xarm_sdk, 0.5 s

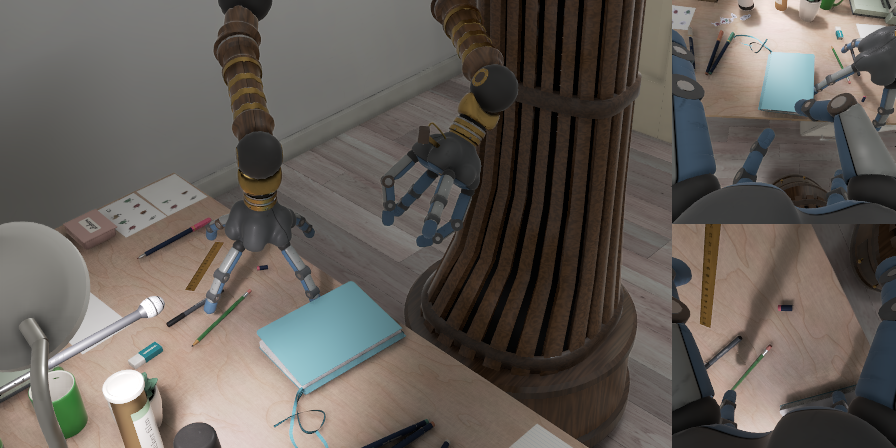R 692 -146 34, 1 -17 -98, -5 98 -17, 195, tips 0 -137 159, 138 0 162, 0 139 161, -137 0 162. L 559 114 170, 73 -14 -67, 41 -70 59, 50, tips 0 35 179, 144 0 160, 0 -34 179, -145 0 159. Camera 1474 898 1030, -57 -59 -57, -67 73 -10
right.set_servo_cartesian([691.7, -145.9, 33.5, -169.9, 0.2, -177.2])
right.set_gripper_position(850)
right.move_thumb(0.0, -136.8, 158.8)
right.move_index(138.2, 0.0, 161.9)
right.move_middle(-0.2, 138.8, 161.3)
right.move_ring(-136.7, -0.1, 162.3)
left.set_servo_cartesian([559.0, 114.3, 170.1, 138.8, -27.0, 52.0])
left.set_gripper_position(216)
left.move_thumb(0.0, 34.7, 179.0)
left.move_index(143.7, 0.0, 159.7)
left.move_middle(0.2, -34.5, 178.9)
left.move_ring(-144.6, 0.1, 158.9)

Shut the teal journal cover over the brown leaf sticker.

right.set_servo_cartesian([689.7, -154.7, 33.4, -170.0, 0.3, -177.3])
right.move_thumb(0.0, -136.5, 158.9)
right.move_index(138.8, 0.0, 161.7)
right.move_middle(-0.1, 140.2, 159.9)
right.move_ring(-138.8, -0.1, 161.2)
left.set_servo_cartesian([559.2, 114.5, 169.8, 138.8, -27.0, 52.0])
left.move_thumb(0.0, 34.3, 178.3)
left.move_index(146.9, 0.0, 156.5)
left.move_middle(0.1, -34.4, 178.9)
left.move_ring(-145.6, 0.1, 158.0)
